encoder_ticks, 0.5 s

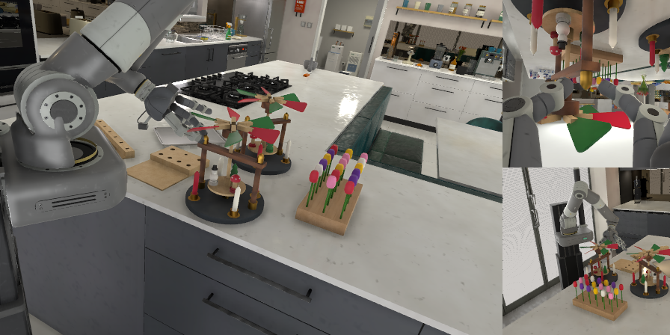R joints -2 44 63 136 -129 118 31, 443 172 193, 68 -50 -54, 59 80 0, 33, tips 0 -29 176, 30 125 157, 0 27 178, -30 125 157. Torso joints 880. Base. Camera -23 -698 569, 56 71 -43, 82 -56 14
2028,2547,2763,3593,575,3390,2404,33,0,-29,176,30,125,157,0,27,178,-30,125,157,880,0,0,2048

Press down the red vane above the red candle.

2038,2554,2748,3596,560,3376,2411,33,0,-29,176,30,124,158,0,27,178,-30,125,156,880,0,0,2048
